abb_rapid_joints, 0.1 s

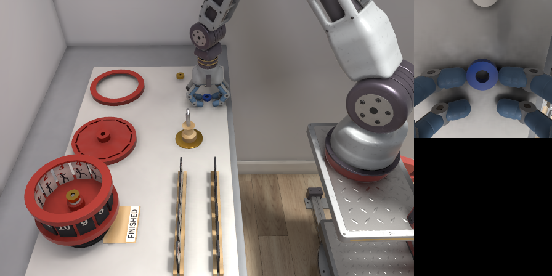R joints 40 38 119 0 23 139, 651 -305 19, 0 0 -100, -100 -3 0, 29, tips 18 -23 131, 18 22 131, -18 22 131, -18 -21 131. Torso joints 411. Base. Camera 677 619 807, -2 -70 -72, -100 3 0
MoveAbsJ [39.5,38.1,118.8,-0.1,22.8,138.8], vmax, fine, tool0;
g_MoveTo 28.8;
Set_thumb [18.4,-22.6,131.0];
Set_index [18.4,22.2,130.5];
Set_middle [-18.4,21.5,130.6];
Set_ring [-18.4,-21.0,130.7];
Set_torso [411.0];
Set_base [0.0,0.0,0.0];

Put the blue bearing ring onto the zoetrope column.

g_MoveTo 24.3;
Set_thumb [18.4,-22.0,130.9];
Set_index [18.4,19.8,130.1];
Set_middle [-18.4,16.5,130.6];
Set_ring [-18.4,-16.0,130.7];
Set_base [0.0,0.1,0.0];
